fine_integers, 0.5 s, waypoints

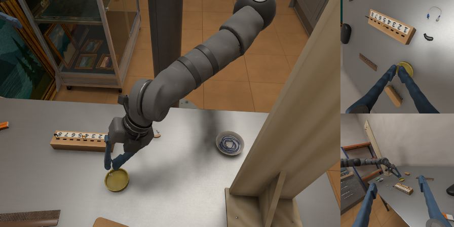R 493 -388 271, 51 86 -8, 85 -51 -14, 124. L 713 27 71, 27 -43 -86, -38 78 -51, 6. Camera 953 252 647, -61 -15 -78, -23 97 -1
49330,-38764,27083,-16926,-8183,-14454,12400,71277,2673,7121,-6644,28003,-7476,581

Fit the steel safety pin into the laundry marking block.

49338,-38760,27078,-16930,-8185,-14449,12400,69458,1190,9931,-11035,23666,-15059,555
